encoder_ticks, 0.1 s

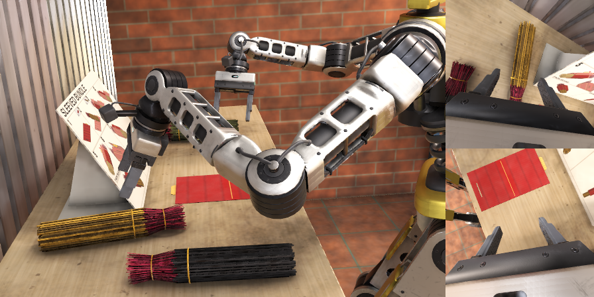R joints 64 29 -50 68 -94 93 -78, 538 -140 129, -8 48 -87, 95 31 9, 77. L joints 42 50 -27 99 -135 91 62, 537 364 149, 46 11 -88, 57 -79 20, 80. Torso joints 405. Base. Camera -47 1108 544, 42 -84 -35, -90 -43 -5
2775,2381,1475,2825,982,3111,1160,77,2525,2622,1737,3179,512,3086,2748,80,405,0,0,2048

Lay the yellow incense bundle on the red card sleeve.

2811,2320,1439,2660,959,3118,969,74,2574,2537,1665,3062,459,3111,2758,77,405,0,0,2048
